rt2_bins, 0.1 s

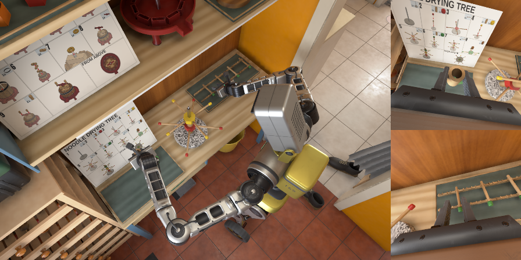R 556 -271 129, 75 -14 -64, -18 -98 0, 26. L 563 340 275, 63 -15 -76, -24 -97 -1, 33. Base. Camera 41 527 1471, 29 -33 -90, -78 -62 -2

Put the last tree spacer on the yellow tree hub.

0 128 128 128 128 128 128 196 122 108 138 125 123 109 203 128 128 128
